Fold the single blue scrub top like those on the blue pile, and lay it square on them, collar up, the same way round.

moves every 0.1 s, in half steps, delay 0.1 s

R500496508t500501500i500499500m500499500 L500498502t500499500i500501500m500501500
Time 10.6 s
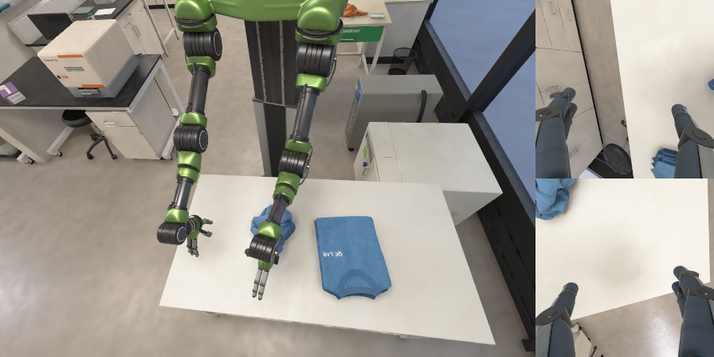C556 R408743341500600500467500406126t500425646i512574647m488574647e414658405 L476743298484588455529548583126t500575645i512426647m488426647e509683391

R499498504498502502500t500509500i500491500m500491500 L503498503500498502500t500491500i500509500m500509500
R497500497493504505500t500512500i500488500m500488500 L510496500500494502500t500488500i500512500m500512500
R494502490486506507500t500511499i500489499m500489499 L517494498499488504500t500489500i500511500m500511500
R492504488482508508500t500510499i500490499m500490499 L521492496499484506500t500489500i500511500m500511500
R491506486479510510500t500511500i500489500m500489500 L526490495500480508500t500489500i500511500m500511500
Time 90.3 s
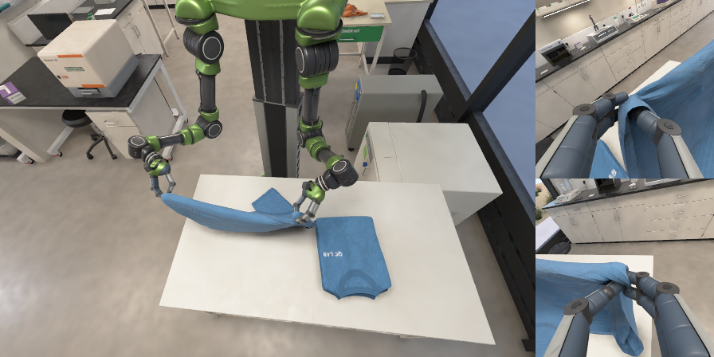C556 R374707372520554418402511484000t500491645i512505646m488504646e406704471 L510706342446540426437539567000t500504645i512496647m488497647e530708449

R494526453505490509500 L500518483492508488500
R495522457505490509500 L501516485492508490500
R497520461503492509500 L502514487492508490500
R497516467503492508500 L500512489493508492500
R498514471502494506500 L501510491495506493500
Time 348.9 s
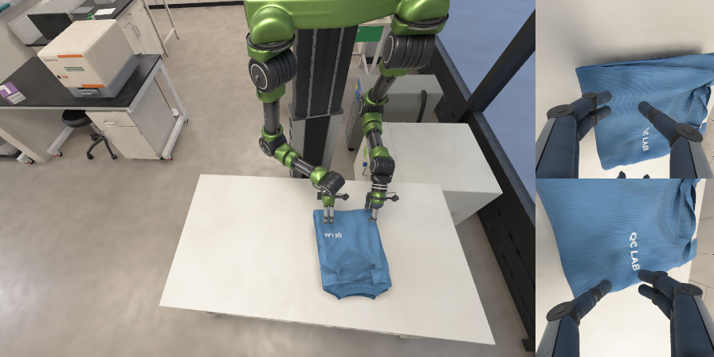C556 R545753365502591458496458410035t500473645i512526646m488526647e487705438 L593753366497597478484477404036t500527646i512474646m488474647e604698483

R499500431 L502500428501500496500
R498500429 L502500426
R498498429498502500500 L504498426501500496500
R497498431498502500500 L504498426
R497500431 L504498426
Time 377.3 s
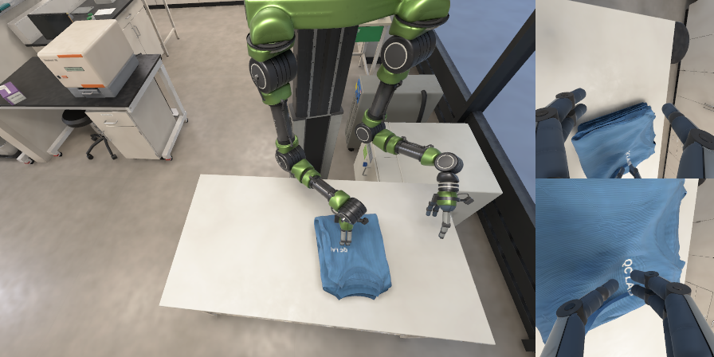C556 R560757342501593463493463407016t500483646i512516647m488516647e505702414 L645728346501591459479460411105t500561646i512439647m488439647e598705452

R500508512 L523494538496502497500
L513496524
L506498515
R497500504 L501498506500500500500
hold
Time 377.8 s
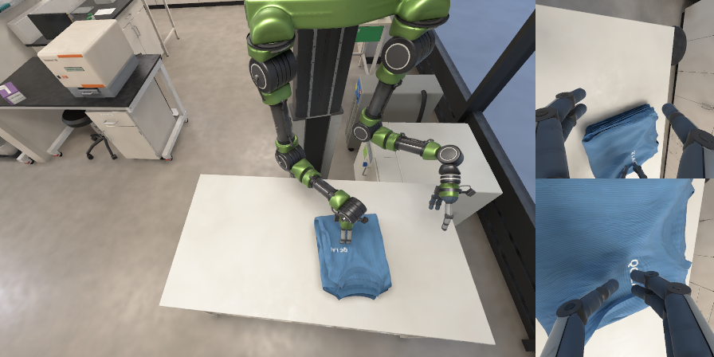C556 R560758343501593464493464407016t500483646i512516647m488516647e505703415 L649727352502590457478459412105t500561646i512439647m488439647e595704454

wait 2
R498502500
R496508499502500500500
R494512499504500499500
R492516499504500499500
R490518499504500499500
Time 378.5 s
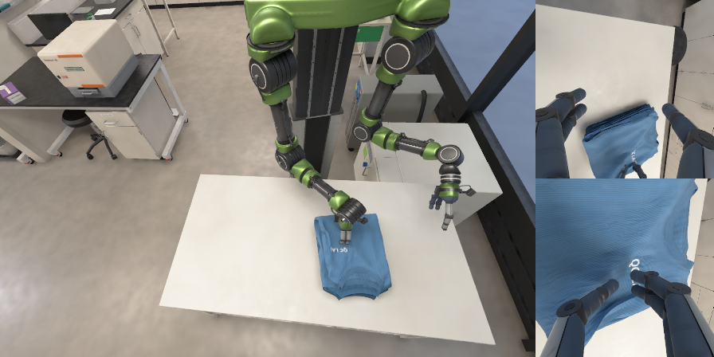C556 R560760343501594465493465407016t500483646i512516647m488516647e505702415 L649727352502590457478459412105t500561646i512439647m488439647e595705454

R488520498506500501500
R484520498506500501500
R482520498506500501500
R480520497506500499500
R478520497506500499500 L498498502
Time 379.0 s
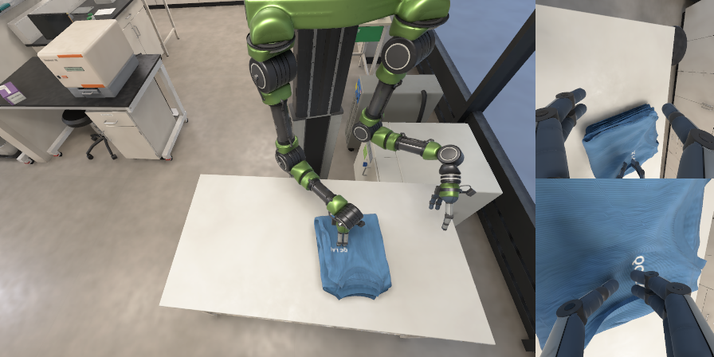C556 R557764343501595469493469405016t500483646i512516647m488516647e505702414 L649727352502590457478459412105t500561646i512439647m488439647e595705454

R476518499
R472514500504500501500
R469510502
R467504502
R465502501
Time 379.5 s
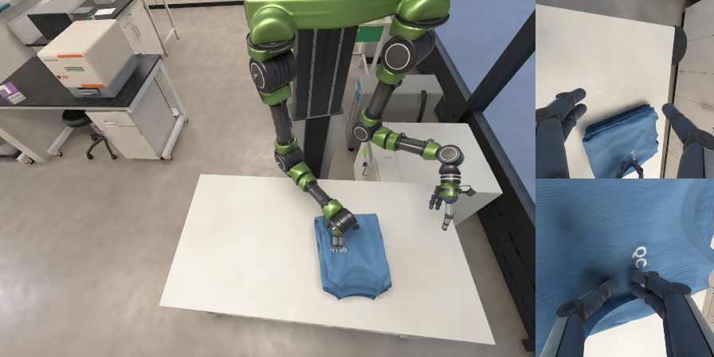C556 R553768342501596472493472404016t500483646i512516647m488516647e504702413 L649727352502590457478459412105t500561646i512439647m488439647e595705454

R464500499
R464500499
R466498499
R467498502
R469498502
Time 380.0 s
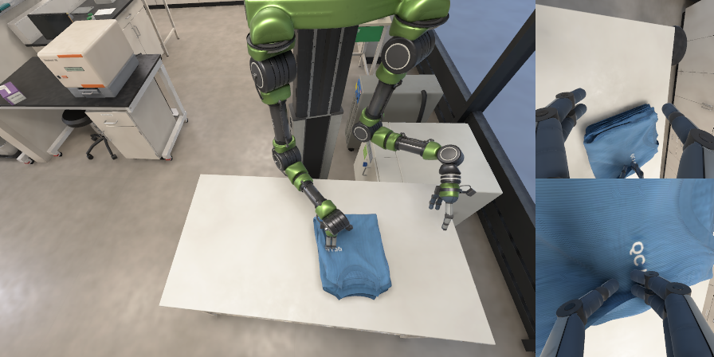C556 R546768342502596472493473404016t500483646i512516647m488516647e501703415 L649727352502590457478459412105t500561646i512439647m488439647e595704454

R473492502496500499500m500500499
R477486503494500501500
R483476504490500501500
R487472504490500501500
R491468505490500499500
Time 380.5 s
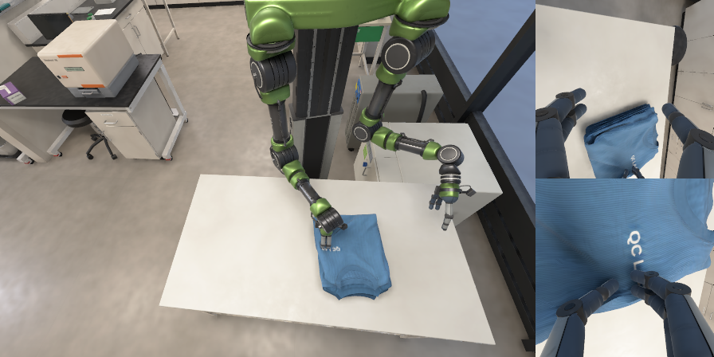C556 R541766342501595470493470405015t500483646i512516647m488515646e499704419 L649727352502590457478459412105t500561646i512439647m488439647e595705454

R493468505490500499500
R493470505490500499500
R495474505492500501500
R497476504492500501500
R497478504
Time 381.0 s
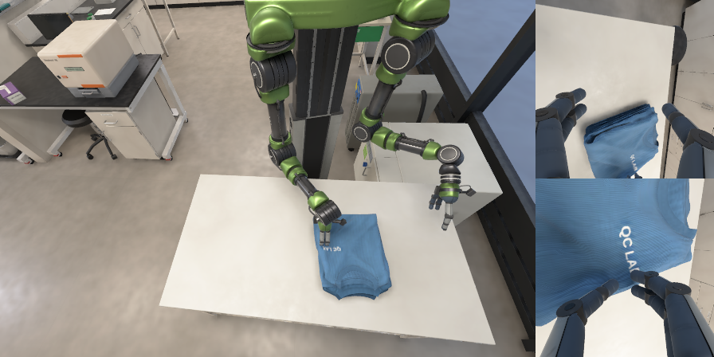C556 R539760342502593463493463407016t500483646i512516647m488516646e497704423 L649727352502590457478459412105t500561646i512439647m488439647e595705454

R497482504494500499500
R497484504
hold
hold
hold
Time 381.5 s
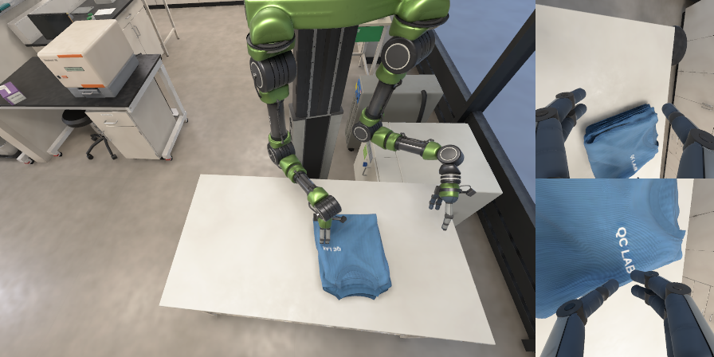C556 R539756343502592460493460409016t500483646i512516647m488516646e496705425 L649727352502590457478459412105t500561646i512439647m488439647e595705454

hold
R492490503496500499500t500492500i500508500m500509501
R483478504492500501500t500483500i500516500m500517501
R473466506486500500500t500477500i500523500m500524500
R466458509484500500500t500474500i500526500m500526500
R458454512480500499500t500473499i500528499m500527499
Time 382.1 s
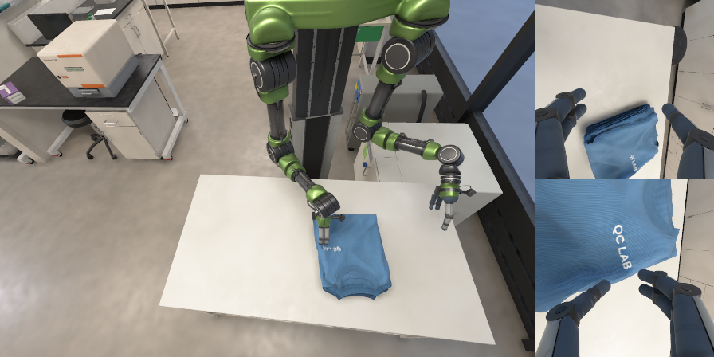C556 R537753343502590457493457410045t500468646i512530647m488531647e494705427 L649727352502590457478459412105t500561646i512439647m488439647e595705454

R449450515478500499500t500478499i500523499m500522499
R445452517478500499500i500514499
R441452520480502499500
R439456520480502499500
R436458521480502499500m500501500
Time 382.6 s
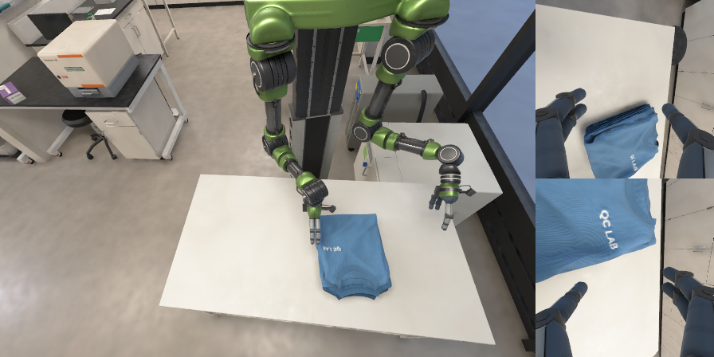C556 R527743345503583444493444417104t500439645i512560646m488560646e489705439 L649727352502590457478459412105t500561646i512439647m488439647e595705454

R436460521480502499500
R434460523480502497500
R432464525482502498500
R430466525482502498500
R430468527482502500500
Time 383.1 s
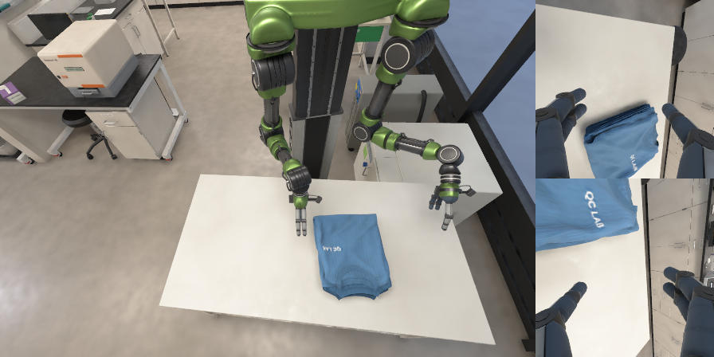C556 R513735349503574433491433426105t500438645i512561646m488561646e485702454 L649727352502590457478459412105t500561646i512439647m488439647e595705454

R430470527482502500500
R432474525482502500500
R438480524484502500500
R447486521486502500500
R457490516490500501500
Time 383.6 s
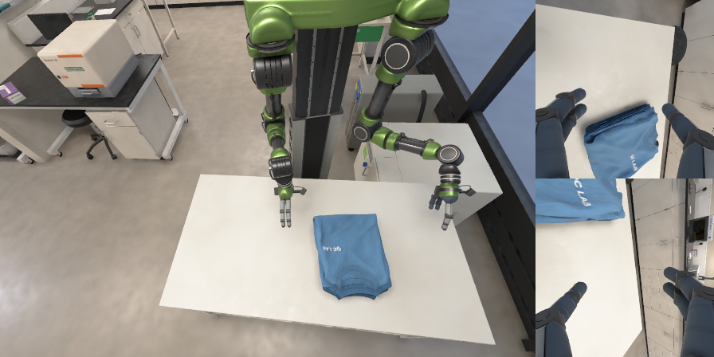C556 R499729354503565424489425435105t500438645i512561646m488561646e490697469 L649727352502590457478459412105t500561646i512439647m488439647e595705454

R472494510492500499500
hold
hold
hold
hold
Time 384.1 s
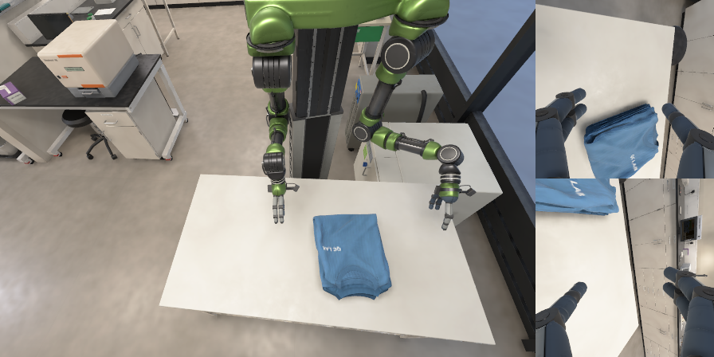C556 R493727356504561421489422439105t500438645i512561646m488561646e495695474 L649727352502590457478459412105t500561646i512439647m488439647e595705454

hold
hold
hold
hold
hold
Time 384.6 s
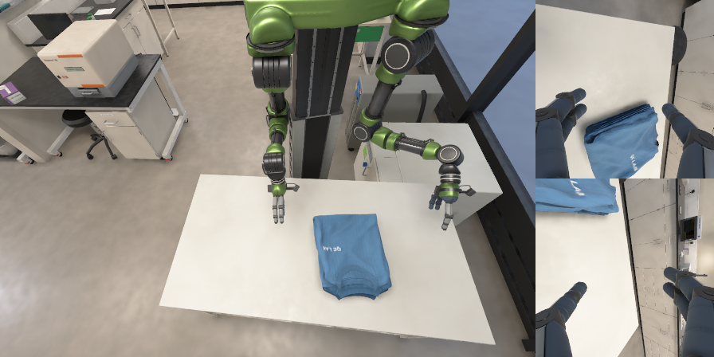C556 R493727356503561421489422439105t500438645i512561646m488561646e495695474 L649727352502590457478459412105t500561646i512439647m488439647e595705454

hold
hold
hold
hold
hold
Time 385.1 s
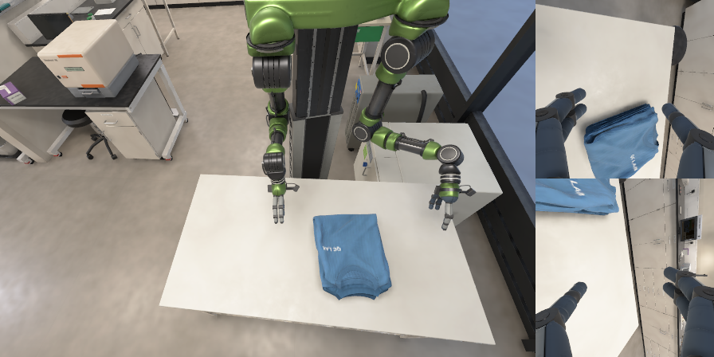C556 R493727356503561421489422439105t500438645i512561646m488561646e495695474 L649727352502590457478459412105t500561646i512439647m488439647e595705454

done
